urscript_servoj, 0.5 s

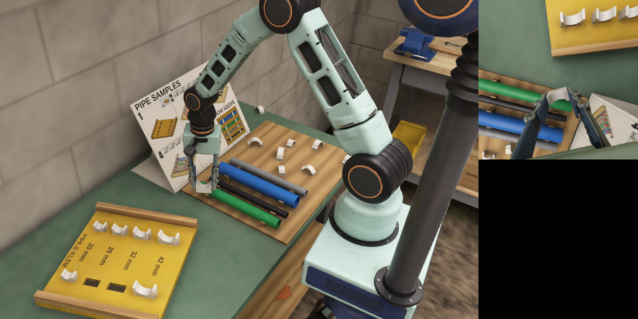R joints 11 36 4 110 -5 34 60, 491 -60 103, 0 0 -100, 90 44 0, 43. Torso joints 432. Base. Camera -70 749 943, 38 -69 -61, -87 -50 2
servoj([0.1848, 0.6368, 0.0710, 1.9187, -0.0836, 0.5849, 1.0552])
rq_move(176)
set_torso([0.432])
set_base([0.000, 0.000, 0.0000])

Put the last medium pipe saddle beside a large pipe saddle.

servoj([-0.0942, 0.6521, 0.0539, 1.8831, -0.0488, 0.6068, 1.3375])
rq_move(192)
